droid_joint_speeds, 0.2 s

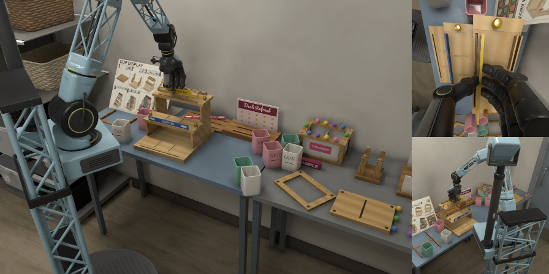R joints -9 25 25 114 -20 39 17, 597 286 273, 10 2 -99, 87 49 10, 0, tips 0 -13 175, 30 9 178, 0 10 177, -30 9 177. Torso joints 598. Base. Camera -137 -1249 1020, 43 74 -52, 85 -52 -3

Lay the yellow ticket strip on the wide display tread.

[0.01, 0.03, 0.01, 0.01, 0.03, 0.06, -0.02, 1.00, 0.000, 0.000, 0.000, 0.000, 0.000, 0.000, 0.000, 0.000, 0.000, 0.000, 0.000, 0.000, 0.000, 0.000, 0.000, 0.00]
